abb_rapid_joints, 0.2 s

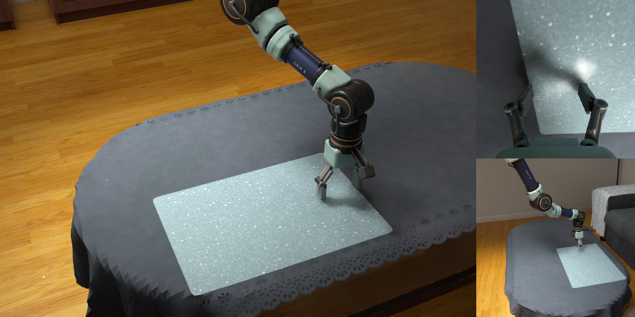R joints -24 18 51 0 -69 25, 378 164 12, 0 0 -100, -2 -100 0, 79. Torso joints 131. Base. Camera 1144 -391 819, -73 30 -61, 39 92 -2
MoveAbsJ [-23.6,17.6,51.4,-0.2,-69.1,24.6], vmax, fine, tool0;
g_MoveTo 79.0;
Set_torso [131.4];
Set_base [0.0,0.0,0.0];

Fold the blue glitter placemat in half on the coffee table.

MoveAbsJ [-23.7,17.8,50.3,-0.2,-68.3,24.7], vmax, fine, tool0;
Set_base [-0.1,0.0,0.0];
